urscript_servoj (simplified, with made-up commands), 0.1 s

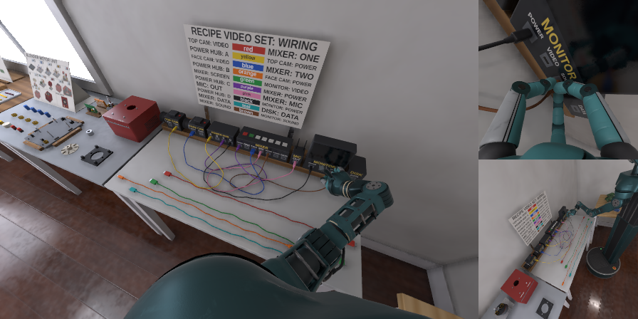R joints 73 41 60 47 -96 13, 406 -543 78, 68 -49 -54, -29 -87 41, 0, tips 0 -12 151, 0 0 145, -11 6 151. Torso joints 663. Base. Head -18 50. Camera 101 -21 704, 62 -20 -76, -30 -95 0
servoj([1.2767, 0.7203, 1.0480, 0.8287, -1.6764, 0.2262])
rq_move(255)
set_thumb([0.000, -0.012, 0.151])
set_index([0.000, 0.000, 0.145])
set_middle([-0.011, 0.006, 0.151])
set_torso([0.663])
set_base([0.000, 0.000, 0.0000])
set_head([-0.3084, 0.8693])

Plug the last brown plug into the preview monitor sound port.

servoj([1.2650, 0.7482, 0.9842, 0.8267, -1.6411, 0.2024])
set_thumb([0.000, 0.002, 0.144])
set_index([-0.007, -0.005, 0.140])
set_middle([0.006, -0.006, 0.139])
set_base([0.000, 0.000, -0.0001])
